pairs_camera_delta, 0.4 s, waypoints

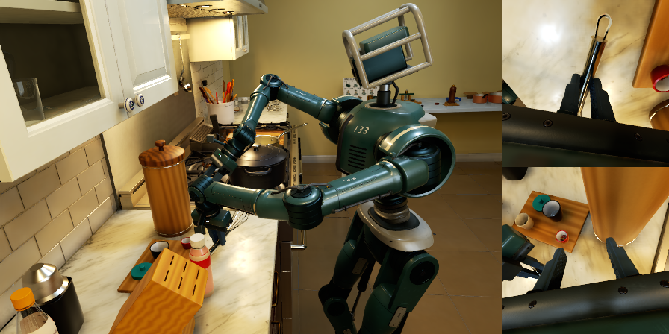R -151 58 1126, -62 79 2, -40 -33 86, 57. L -99 227 1044, 17 80 58, -90 -12 43, 16. Base. Camera 1565, -6 -92 -38

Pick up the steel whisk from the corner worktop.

R: position x=+0 y=+0 z=+0 | L: position x=+1 y=-78 z=-57 rotation rx=-5.2 ry=+0.8 rz=+6.9 grip=-7 | base forward=+0 left=+0 turn_left=+0.0
